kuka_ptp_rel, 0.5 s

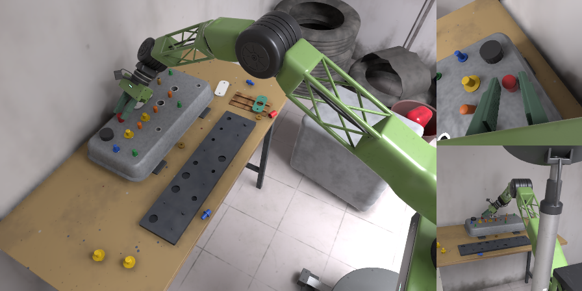R joints 8 63 59 57 65 -112, 1149 39 109, 20 74 -64, 97 -26 0, 29. Torso joints 623. Camera 459 569 933, 31 -55 -77, -87 -49 0

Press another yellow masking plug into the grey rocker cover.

PTP_REL {A1 -0.08, A2 -1.67, A3 -0.61, A4 -0.85, A5 1.19, A6 2.13}
